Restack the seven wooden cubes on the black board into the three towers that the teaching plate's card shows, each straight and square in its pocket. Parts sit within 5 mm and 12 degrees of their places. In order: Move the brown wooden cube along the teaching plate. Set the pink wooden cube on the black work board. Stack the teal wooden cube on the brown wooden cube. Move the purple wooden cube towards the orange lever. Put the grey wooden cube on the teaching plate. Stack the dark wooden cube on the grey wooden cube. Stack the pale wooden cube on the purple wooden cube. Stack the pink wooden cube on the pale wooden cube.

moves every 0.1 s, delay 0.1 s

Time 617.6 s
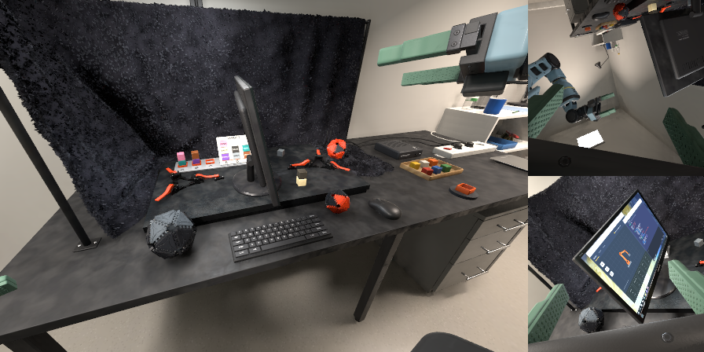C528 R553500342433516572573526563110e626559302 L448551272575507566443457570110e409614196 E469529

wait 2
L502499501
L504499503498500500500
L506498506497501500500
L508497508496501500500e491491509
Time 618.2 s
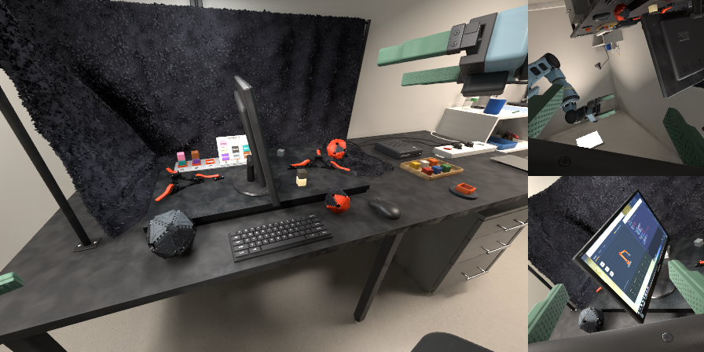C528 R553500342433516572573526563110e626559302 L449551273575508565443459571110e409614197 E469529

L510497509495500501500e488488510
L512497511495500501500e488486512
L514497512494500501500e487484515
L515497513493499502500e486481516
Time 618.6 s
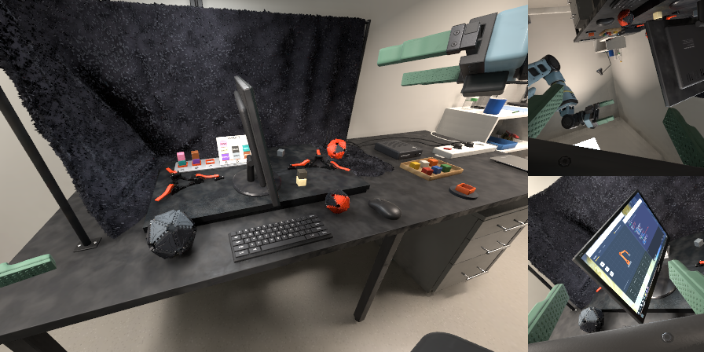C528 R553500342433516572573526563110e626559302 L454550278576514564444463574110e404609202 E469529

L516498514492498502500e485478517
L517499515491498502500e484475517
L517501516491497503500e484473517
L515503516491495504500e484470516
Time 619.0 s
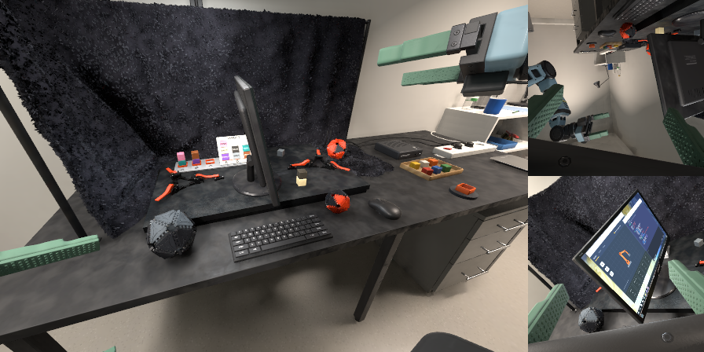C528 R553500342433516572573526563110e626559302 L462549284573525563443471577110e398599209 E469529

L513504516491493504500e483469514
L510506517491492504500e484465513
L507508517492491504500e485463511
L504509517493490504500e486462509
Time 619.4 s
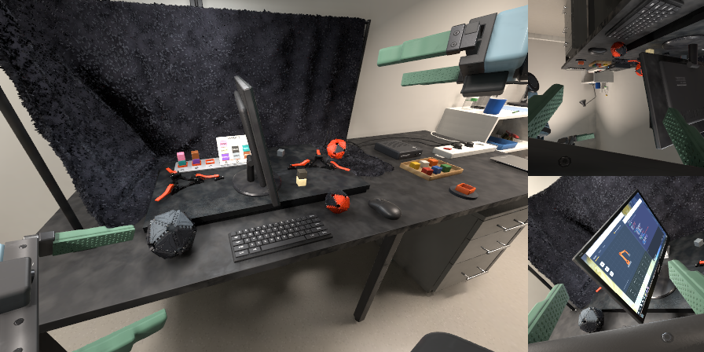C528 R553501342433516572573526563110e626560302 L467551292565538566437478574110e391585216 E469529

L499509517493489504500e487461507
L495509517494487504500e489461505
L490509517496486503500e490461501
L486508516497486503500e491462499
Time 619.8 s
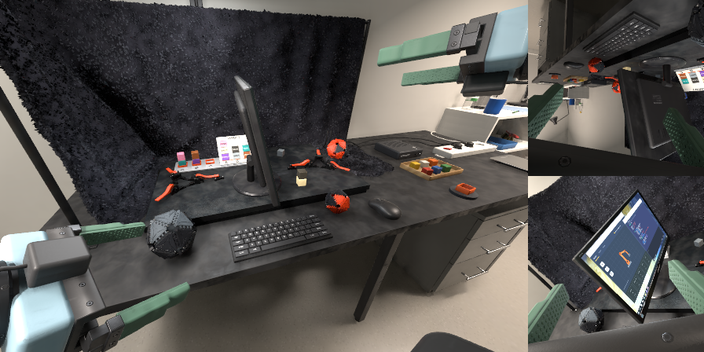C528 R553501342433516572573526563110e626560302 L467555300549548573425481563110e385568220 E469529

L482507515497486503500e491463497
L479505514498486502500e494464496
L476504514500486502500e494468493
L475502512501487501500e496469492
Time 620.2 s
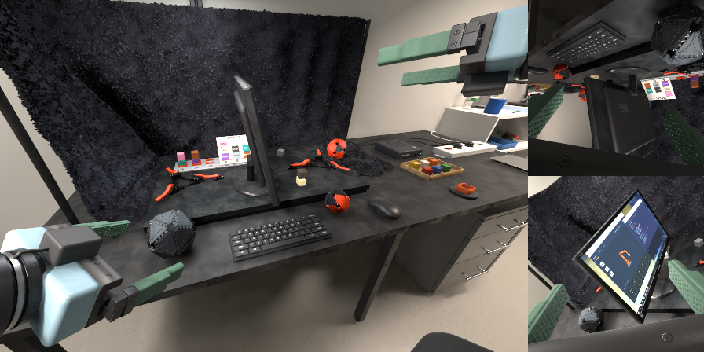C528 R553500342433516572573526563110e626559302 L458558307531552580414480546110e382552218 E469529

L474501510501488501500e497471491
L474499509501489501500e498473491
L475498507501489500500e499477492
L477498506502490500500e499480492
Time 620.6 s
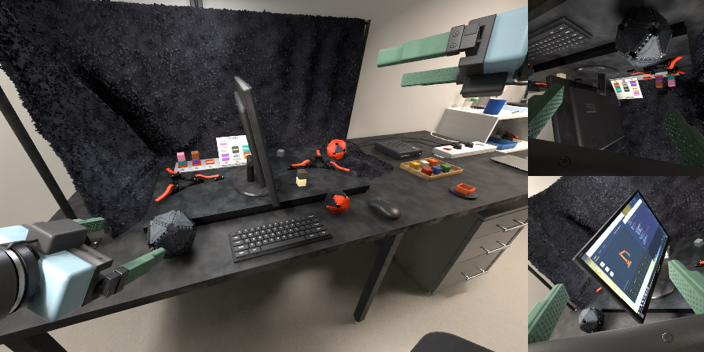C528 R553501342433516572573526563110e626560302 L447558311515550585407478529110e380540215 E469529

L479497504502492500500e499484491
L482496503502493500500e499486492
L485498502501495500500e500489494
L489498502501496500500e500493496
